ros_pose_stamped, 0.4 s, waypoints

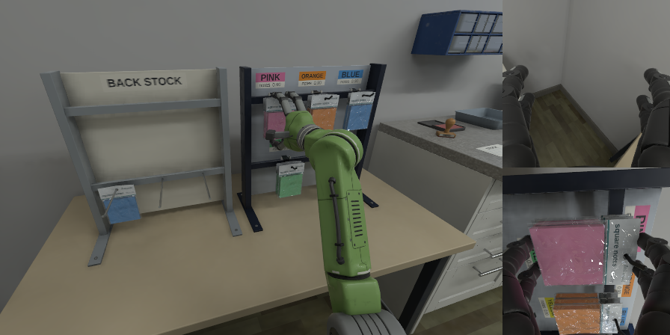R 762 -143 327, 98 22 -1, 1 -1 100, 112, tips 18 -65 147, 18 63 147, -18 64 147, -18 -64 147. L 325 587 371, 52 83 -20, 85 -48 21, 126, tips 18 74 147, 18 -74 147, -18 -74 147, -18 74 147. Base. Head -5 27. Camera 124 -7 511, 89 -8 -46, -9 -100 0
right_pose: {position: {x: 0.7622, y: -0.1431, z: 0.3270}, orientation: {x: 0.448, y: 0.549, z: 0.553, w: 0.437}}
right_gripper: {position: 0.1121}
right_thumb: {thumb_x: 0.0184, thumb_y: -0.0649, thumb_z: 0.1473}
right_index: {index_x: 0.0184, index_y: 0.0632, index_z: 0.1469}
right_middle: {middle_x: -0.0184, middle_y: 0.0635, middle_z: 0.1468}
right_ring: {ring_x: -0.0184, ring_y: -0.0637, ring_z: 0.1469}
left_pose: {position: {x: 0.3248, y: 0.5870, z: 0.3708}, orientation: {x: -0.634, y: -0.446, z: -0.581, w: 0.246}}
left_gripper: {position: 0.1261}
left_thumb: {thumb_x: 0.0184, thumb_y: 0.0740, thumb_z: 0.1466}
left_index: {index_x: 0.0184, index_y: -0.0741, index_z: 0.1465}
left_middle: {middle_x: -0.0184, middle_y: -0.0741, middle_z: 0.1465}
left_ring: {ring_x: -0.0184, ring_y: 0.0741, ring_z: 0.1465}
base: {forward: 0.0000, left: 0.0000, turn_left: 0.000}
head: {pan: -0.087, tilt: 0.472}

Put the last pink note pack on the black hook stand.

right_pose: {position: {x: 0.7658, y: -0.1428, z: 0.3257}, orientation: {x: 0.448, y: 0.549, z: 0.553, w: 0.438}}
right_gripper: {position: 0.1137}
right_thumb: {thumb_x: 0.0184, thumb_y: -0.0663, thumb_z: 0.1473}
right_index: {index_x: 0.0184, index_y: 0.0645, index_z: 0.1470}
right_middle: {middle_x: -0.0184, middle_y: 0.0649, middle_z: 0.1469}
right_ring: {ring_x: -0.0184, ring_y: -0.0649, ring_z: 0.1470}
left_pose: {position: {x: 0.3248, y: 0.5871, z: 0.3707}, orientation: {x: -0.634, y: -0.446, z: -0.581, w: 0.246}}
base: {forward: 0.0001, left: 0.0000, turn_left: 0.000}
head: {pan: -0.088, tilt: 0.474}
